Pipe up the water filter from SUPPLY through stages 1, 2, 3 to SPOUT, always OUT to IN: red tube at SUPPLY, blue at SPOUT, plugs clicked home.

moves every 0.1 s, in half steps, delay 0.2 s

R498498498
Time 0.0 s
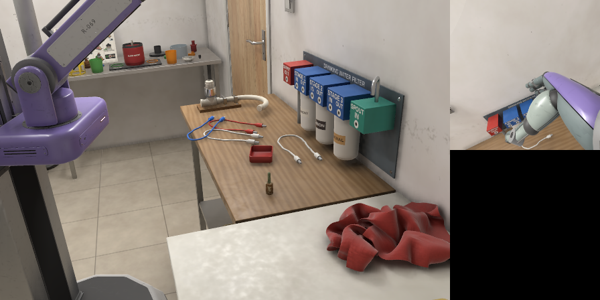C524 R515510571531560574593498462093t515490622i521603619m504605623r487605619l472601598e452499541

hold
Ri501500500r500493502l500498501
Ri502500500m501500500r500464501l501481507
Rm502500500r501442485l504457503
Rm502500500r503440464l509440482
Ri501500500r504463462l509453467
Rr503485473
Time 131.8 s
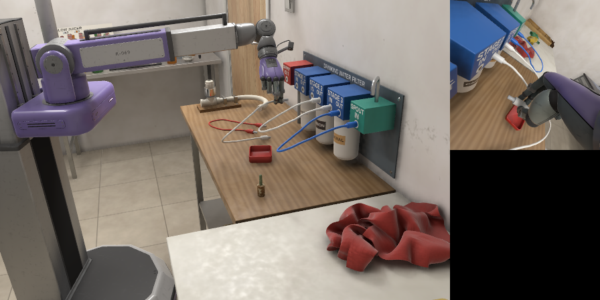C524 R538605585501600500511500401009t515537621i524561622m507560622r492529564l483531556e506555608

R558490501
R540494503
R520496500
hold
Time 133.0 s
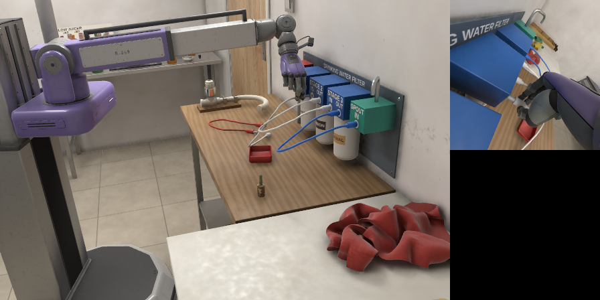C524 R552603585501600501512501401009t515537621i524561622m507561622r492529564l483531556e519554608

hold
hold
R502498500
R506498502498500500500
R508498501
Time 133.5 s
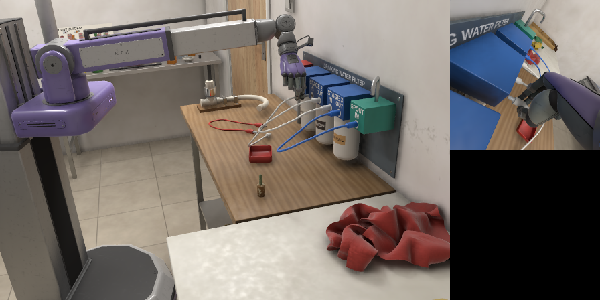C524 R552603585501600501512500401009t515537621i524561622m507561622r492529564l483531556e519554608

R508498501
R508498501
R506498502
R504498500
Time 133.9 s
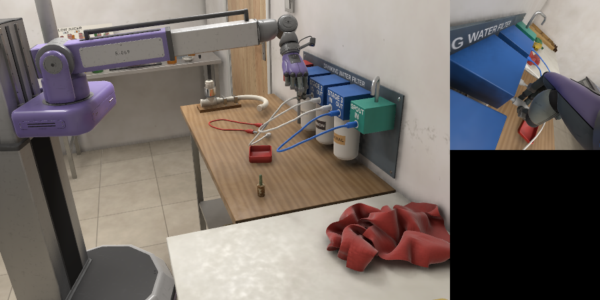C524 R554603586501600500512500401009t515537621i524561622m507561622r492529564l483531556e522554609

R502496500
R502496500
R506496500
R508498501
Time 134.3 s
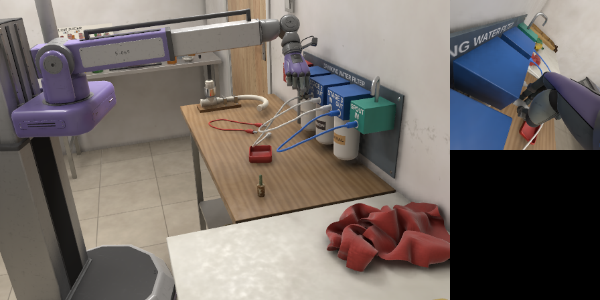C524 R555603586501600500512500401009t515537621i524561622m507560622r492529564l483531556e523554610

R510498503
R512498503
R496498498
hold
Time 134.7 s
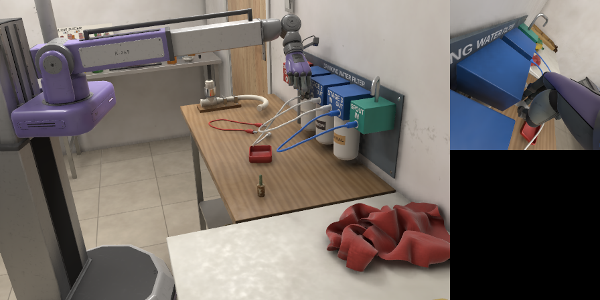C524 R557603586501600500512500401009t514537621i524561622m507561623r492529564l483531556e524554610

hold
hold
hold
hold
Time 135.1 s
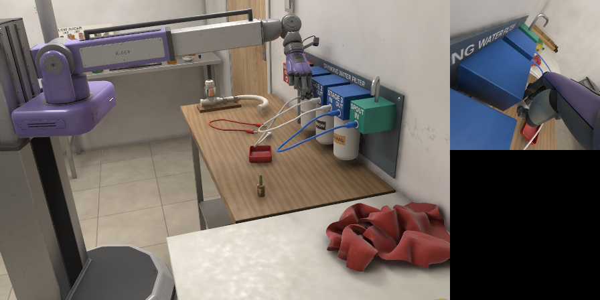C524 R557603586501600500512500401009t515537621i524561622m507560623r492529564l483531556e524554610

R496496500
R498496500t504532483i497483495m498483492l501500502
R500498502t508545466i495473489m498474484
R502498502t509547463i494471488m498472483
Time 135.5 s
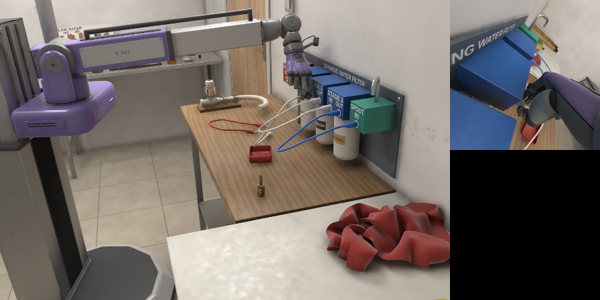C524 R557603587501600500512500401008t516537621i524562623m507560623r492529564l483531556e524554610

R504498502t510547462i495470487l501500501
R506498504m499471482
R508500505t510547462i494469486
R513500507i495468486m498470482
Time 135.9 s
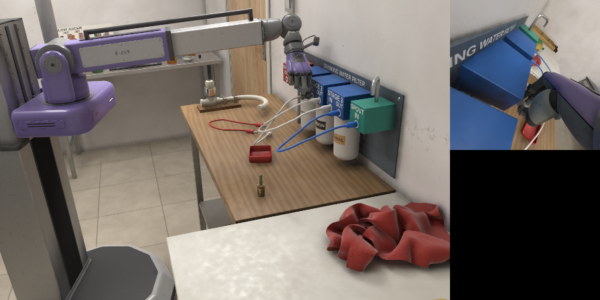C524 R557603587501600500512499401007t515539621i524562623m506560623r492529564l483531557e524554610

R515502509
R517502511
R519502513t511547461i494467485m498468480
R519502515
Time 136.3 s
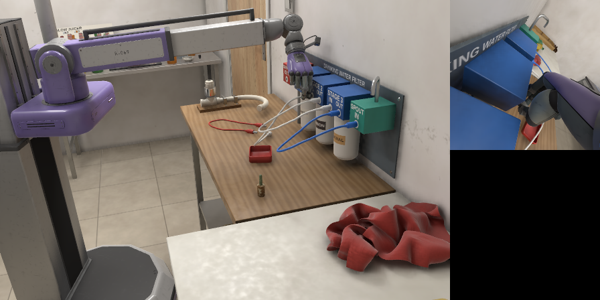C524 R558603587501600499511499401006t514540620i524562623m506561623r492529564l483531557e526554611

R517502515
hold
hold
R507502507
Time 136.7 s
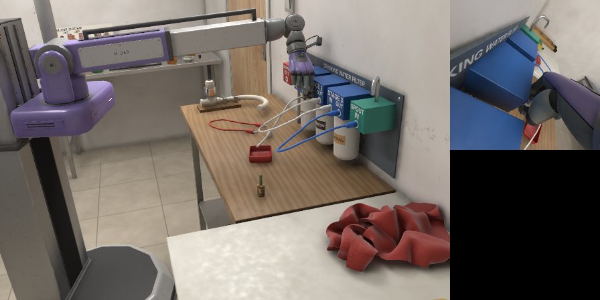C524 R559603588500600499511499401006t513541620i524563623m506562624r492529564l483531557e528554612

R500500502
R494498498
R490498497
R492498497
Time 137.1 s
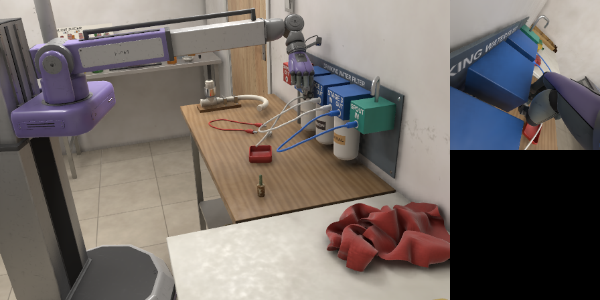C524 R559603588501600499512499401006t514541620i524563623m506562624r492529564l483531557e526554611

hold
hold
R498496498
hold
hold
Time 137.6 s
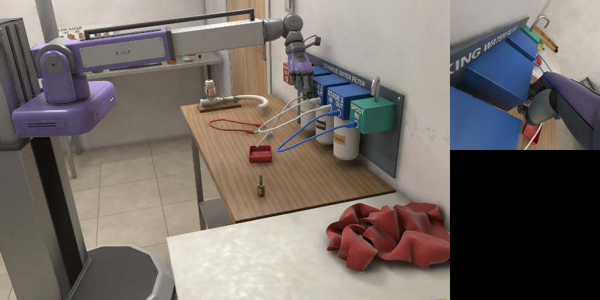C524 R558603587501600500512500401006t515540621i525562623m507561624r492529564l483531557e525554611

hold
R498498498
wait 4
Rt509545466i494469487m497470482r499500499l500500501
Rt504527484i496482494m498483490r499500503l500501504
Rt501499498i499500499m499501497r499501507l500501511
Rt500486501i500507500m501508499r499502512l500501508
Rt500485502i500508500m501509500
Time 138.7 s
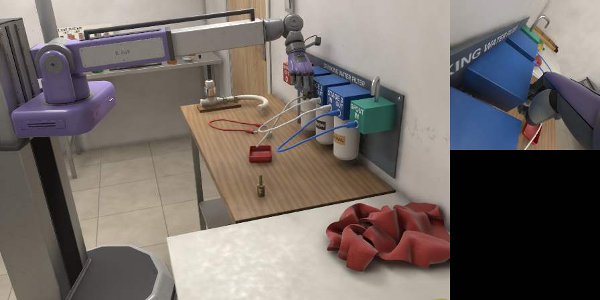C524 R559603587501600500512500401007t515539621i524563623m505561623r492529567l483531559e526554611

Rt500487502i500507500m501508501r500501503l500500502
Rt500495500i500502500m500502500r500501502l500501505
Rt501500500
R494494496t500501500i500499500m500499500l500501502
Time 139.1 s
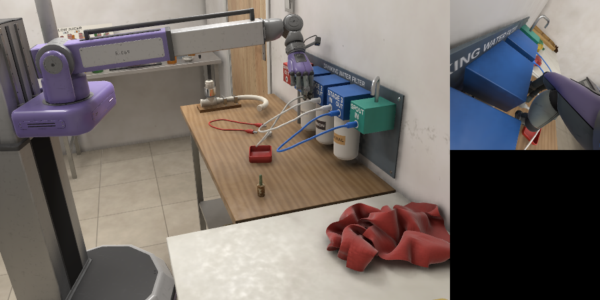C524 R558603587501600500512500401031t515524622i524571623m506571623r491531577l483531566e526554611

R483490493l500500502
R467482491
R447472484
R439468491500494494500
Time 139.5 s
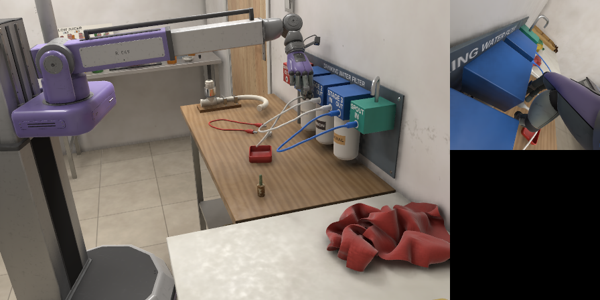C524 R556602587501600500512500401030t515525622i524570623m506570623r491532579l482532570e522552610

R445472510498484480500
R454482526499478464500
R460496527498476452500
R466510523496476448500
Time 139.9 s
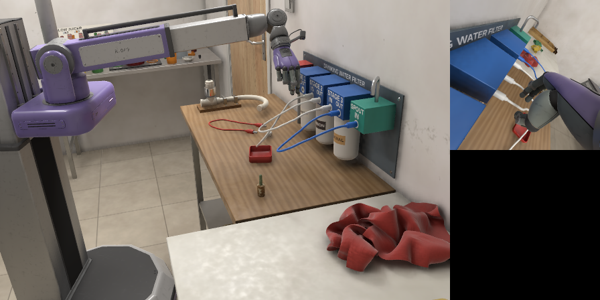C524 R546597586508600499518498402030t515525622i524570623m506570623r491532579l482532570e509549609

R468520525492476446500
R468530529488474453500
R467544535483468463500
R465558541478464478500
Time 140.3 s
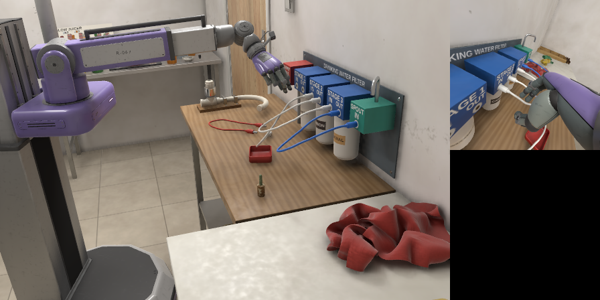C524 R540599593547588500533482407030t515525622i524570623m506570623r491532579l482532570e477563612

R465568543475462494500
R473568540475464510500
R479562536474468526500
R486554529477474538500
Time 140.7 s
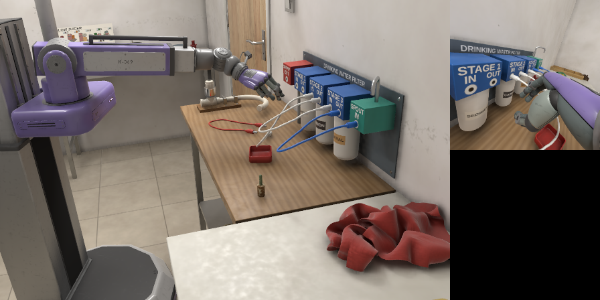C524 R533612602557582500553463424030t515525622i524570623m506570623r491532579l482532570e463579614

R490546525480478546500
R494540523482480552500
R494536521484480553500
R494536521486478551500
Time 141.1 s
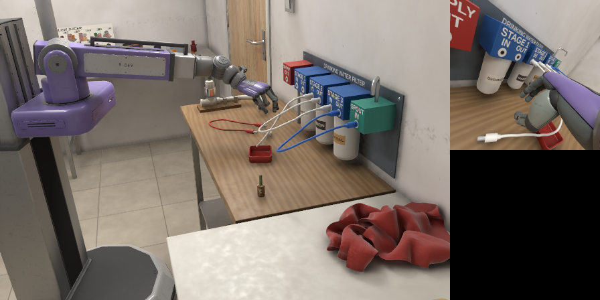C524 R530622608536593495573468440030t515525622i524570623m506570623r491532579l482532570e466581617

R494536521488480545500
R493530519491482535500
R493522513494488521500
R495514506497492510500
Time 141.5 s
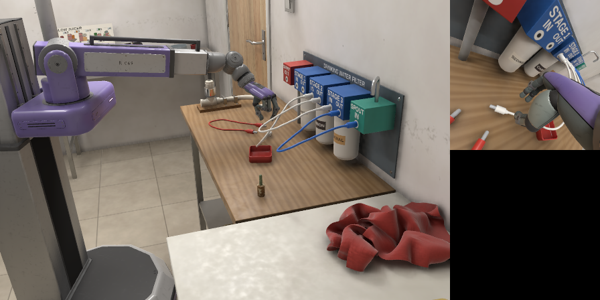C524 R528632613499599486589495456030t515525622i524570623m506570623r491532579l482532570e479580622

R496506502
hold
hold
hold
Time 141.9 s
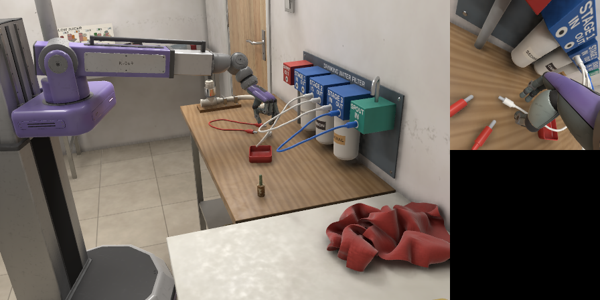C524 R527635615492598483592500460030t515525622i524570623m506570623r491532579l482532570e480581623

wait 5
R500498496
hold
hold
hold
R506510498506504498500
R514524495512506495500
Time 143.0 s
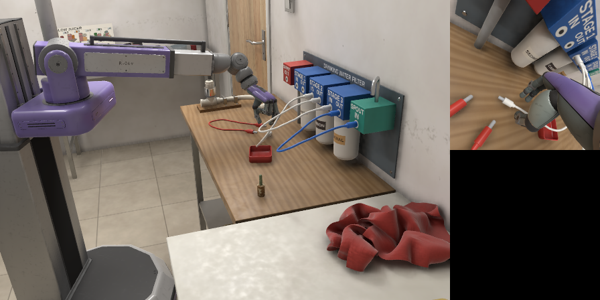C524 R527635615493598484592500460030t515525622i524570623m506570623r491532579l482532570e480581623

R514538495510506495500
R508544495506504496500
R504538498
R500526498
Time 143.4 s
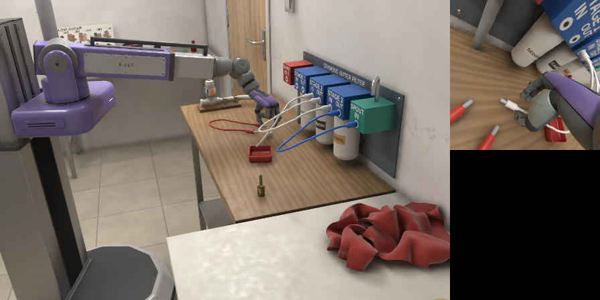C524 R530641614495599489590500457030t515525622i524570623m506570623r491532579l482532570e482587621

R498514498
R498506498
hold
hold
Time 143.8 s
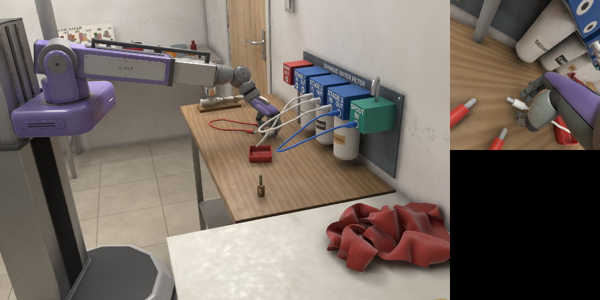C524 R530647614495599490590500457030t515525622i524570623m506570623r491532579l482532570e482590621

hold
Rt500503500i500498500m500497500
Rt500505500i500497500m500495500
Ri500497500m500495500
Rt500504500i500497500m500495500
Rt500504500i500497500m500495500
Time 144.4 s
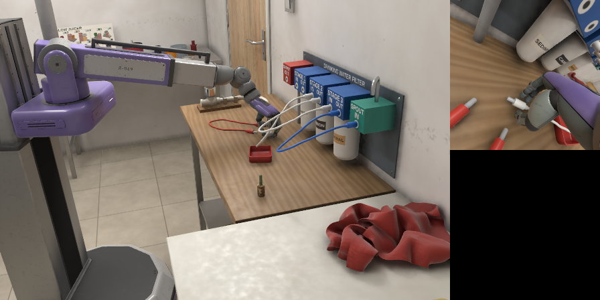C524 R530647614495599490590500457023t515528622i524568623m506566623r491532579l482532570e482591621

Rt500504500i500497500m500495500
Rt500504500i500496500m500495500
Rt500504500m500495500
Rt500499500i500496500m500500499
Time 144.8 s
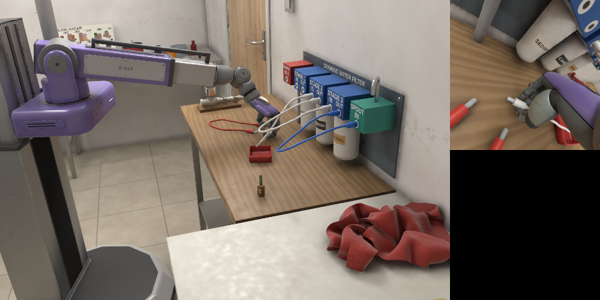C524 R530647614495599490590500457014t515533622i524564623m506560623r491532579l482532570e482591621

Ri500496499m500501499
Ri500495499
Rt500505499i500499500m500498500
Rt501514495i499497499m500494498r500499496l500500498
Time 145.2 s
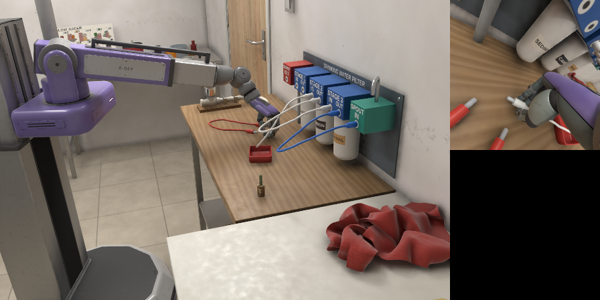C524 R530647614495599490590500457013t515531622i524560622m506560623r491532579l482532570e482591621

Rt502521492i498493498m499490496l501499496
Rt502522491i498490497m499490495r500499496
Rr500499496l502500496
Rt502520492r500499496l502500496
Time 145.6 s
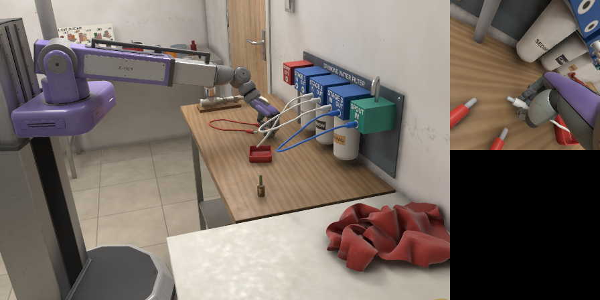C524 R530647614495599490590500457009t515535621i524560622m506559623r491531576l482531567e482591621

Rr500499496l501500496
Rr500499496l501499496
Rr500499496l500499496
R498490496500502500500r500499496
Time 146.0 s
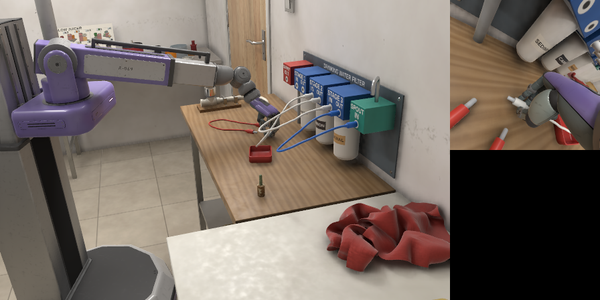C524 R530647614495599490590500457009t515535622i524560622m506559622r492530572l484531562e482591621

R498476494502504500500r500499496l500500498
R495460490505510494500r500500496
R493452487509520485500
R491448485512530477500r500500496l500501499
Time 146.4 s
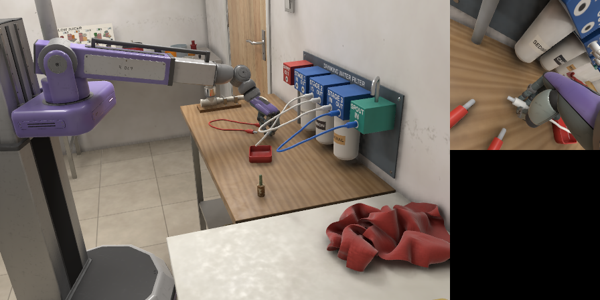C524 R530644614496600491589500455009t515535622i524560622m506559622r492528568l484530558e481587620

R491448483518538470500
R490450481520542470500
R490450479520544474500
R494448480519548484500
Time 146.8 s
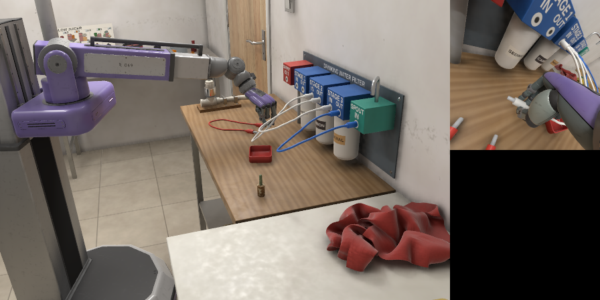C524 R529633611513599501575491435009t515535622i524560622m506559622r492528565l483531556e474581619

R498446480516552495500
R504448480509552507500
R508452479504550520500
R511456483500544528500
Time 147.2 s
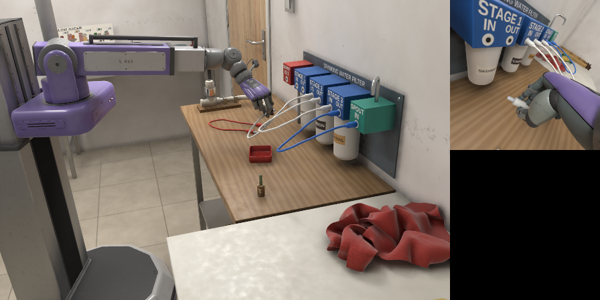C524 R528622607523597506546494411009t515535622i524560622m506559622r492528565l483531556e478572620

R511464489498536530500
R509472493496526524500
R507482493495518518500
R505488494497512510500
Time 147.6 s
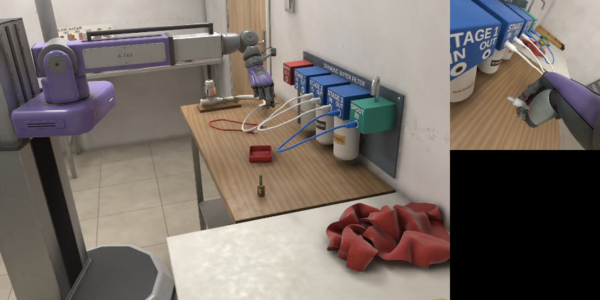C524 R530614604507600502518501402009t515535622i524560622m506559622r492528565l483531556e495563623

R504492496
R500496496500500502500
R500498498
hold
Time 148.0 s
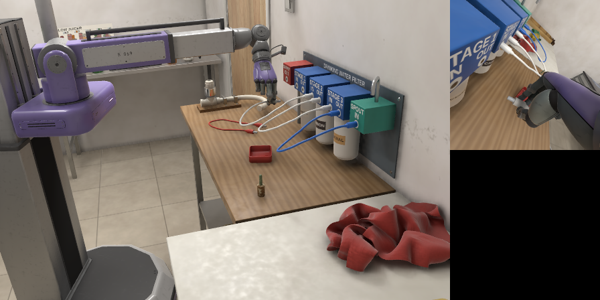C524 R531612603500600500511500401009t515535622i524560622m506559622r492528565l483531556e500561624

hold
hold
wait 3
R516480495502500496500
R535464491501500492500
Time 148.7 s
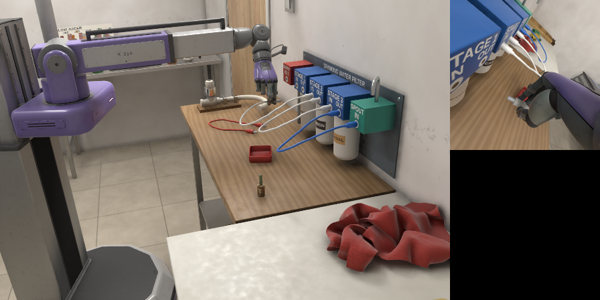C524 R531612604500600500511500401009t515535622i524560622m506559622r492528565l483531556e500561624

R552460492501498490500
R560464495501498490500
R552476500501500492500
R538488503
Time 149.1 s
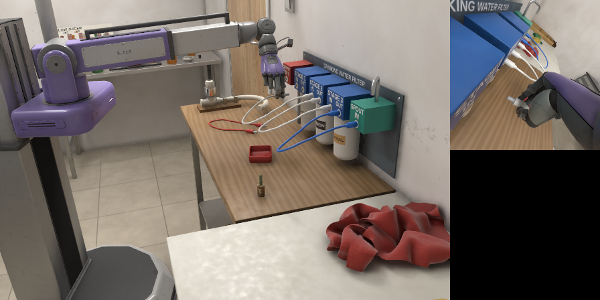C524 R542605602506600501512500401009t515535622i524560622m506559622r492528565l483531556e507556623

R520494502
R506496500500498498500
hold
hold
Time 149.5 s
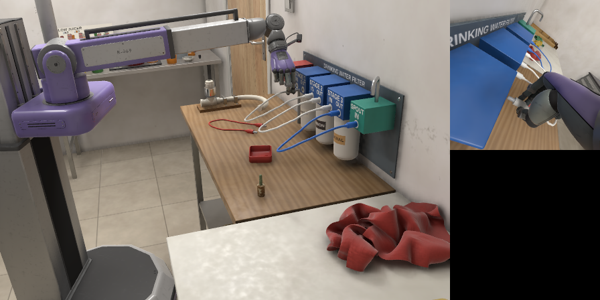C524 R548603603508600501512500401009t515535622i524560622m506559622r492528565l483531556e512554623

hold
hold
R502498502
R506498504502498498500
R508496503
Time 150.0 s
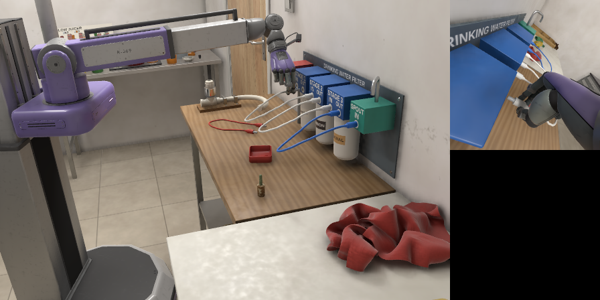C524 R548603603508600501513500401009t515535622i524560622m506559622r492528565l483531556e512555624

R508496499
R506498500
R504498500
R504496500
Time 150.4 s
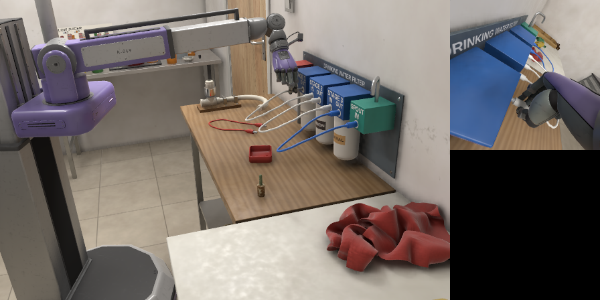C524 R550603604509600502514500401009t515535622i524560622m506559622r492528565l483531556e513554624

R504496500
R506498500
R508498501
R510496501
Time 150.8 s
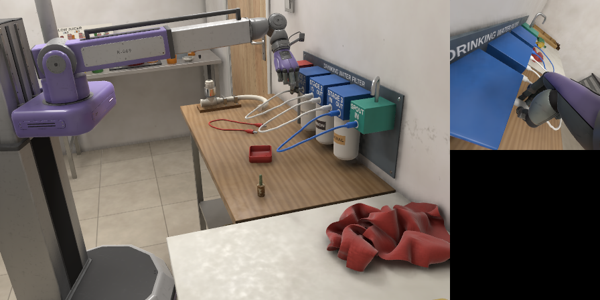C524 R551603604509600502513500401009t515535622i524560622m506559622r492528565l483531556e515554624

R510496503
R498498498
hold
R494498498
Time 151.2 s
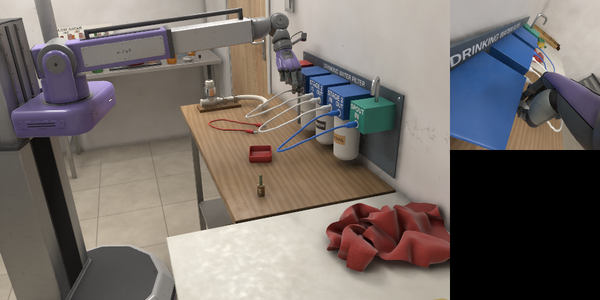C524 R552603605509600502513500401009t515535622i524560622m506559622r492528565l483531556e516554625

hold
hold
hold
R498496498t503525488i497486496m499487494r500501499l501500502
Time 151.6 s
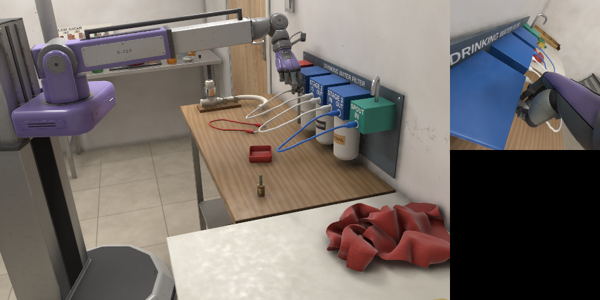C524 R552603605509600502513500401009t516535622i524561622m506559622r492528565l483531556e515554625

R500498500t506539475i496477491m499479488l501500503
R502498502t509548463i495470487m499473483l501500502
R504498500t509548462i497469486m499473483r500500498
R506498500
R508500503t510548462i496468485m499471482l500499500
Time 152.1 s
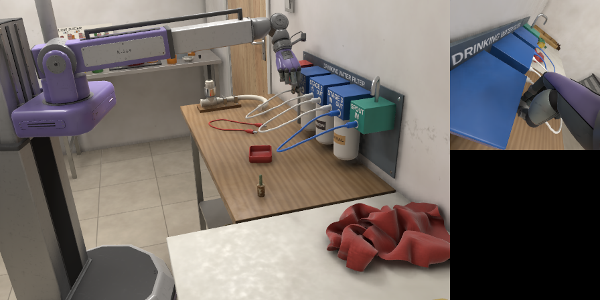C524 R552603605509600502514500401007t515537621i521561622m505558622r492529565l484531557e516554625

R513500507t510548461
R517502509
R519502511t510549461i494467485m498469481l501501501
R521502512
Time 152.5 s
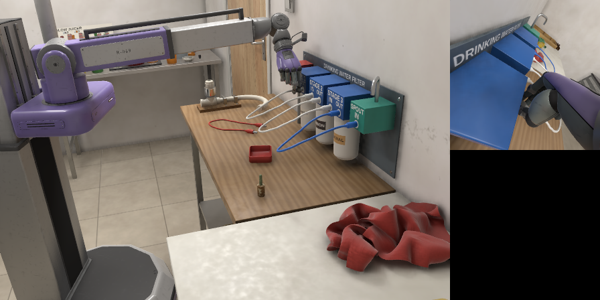C524 R553604605508600501513500401007t515538621i523561622m505559623r492529564l483530556e518555626

R519502515
R517502515i494467484m498468479
R517502515
hold
